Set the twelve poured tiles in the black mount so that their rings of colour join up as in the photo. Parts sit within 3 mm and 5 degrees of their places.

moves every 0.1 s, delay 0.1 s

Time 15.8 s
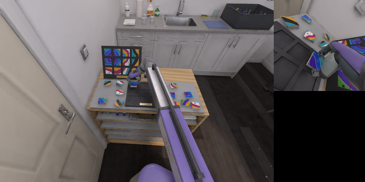C549 R495675423500600500400500507050t515514622i524579623m506579623r492529564l483531556e527623400

hold
hold
R500498498
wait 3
R500501500500501500500
R499503500
R499504500
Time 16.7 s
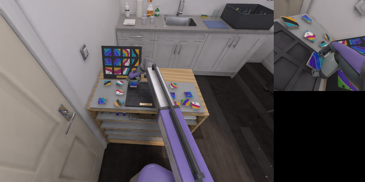C549 R495675423500600500400500507050t515514622i524579623m506579623r492529564l483531556e527623400

R500504499
hold
R501501499
Rt502514497
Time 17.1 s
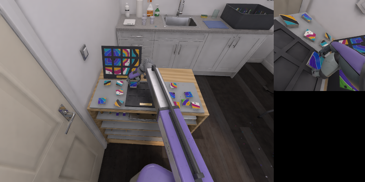C549 R495677423500600500400500508050t515514622i524579623m506579623r492529564l483531556e526625400

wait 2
Rt501507499i499495500m500496499r500500499
Rt499500500i500499500m500499500r500500499
Rt500499500i500501500m500501500r499500500
Rr499500500
Rt500499500i500501500m500501500r500500499
Rt500498500m500501500r500500499
